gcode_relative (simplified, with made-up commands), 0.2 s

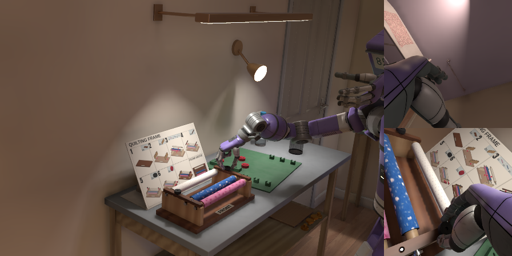R 608 -214 121, 0 0 -100, 100 -7 0, 23, tips 16 28 125, 24 65 125, 6 66 125, -10 41 57. L 407 301 589, 96 -27 0, -26 -93 28, 96, tips 15 12 123, 21 -106 124, 4 -106 125, -13 -107 122. Base. Camera 917 1402 805, -9 -95 -30, -100 8 4

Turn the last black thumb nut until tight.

T1 G91 G1 X0.0 Y0.4 Z0.2 A0.0 B0.0 C0.0 S27.2
T1 M100 (thumb) 0.0 -2.1 0.1
T1 M100 (index) 0.2 1.2 0.0
T1 M100 (middle) 0.0 2.0 0.2
